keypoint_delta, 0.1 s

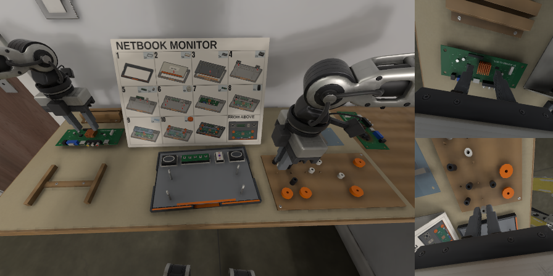R 183 338 233, 0 100 0, 4 0 -100, 12. L -377 349 375, 0 100 0, 100 0 3, 41. Base. Head 4 47. Camera 1255, 0 73 68, 100 0 0

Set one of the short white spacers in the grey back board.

R467482491500500496500500505 L500500500 B500500500
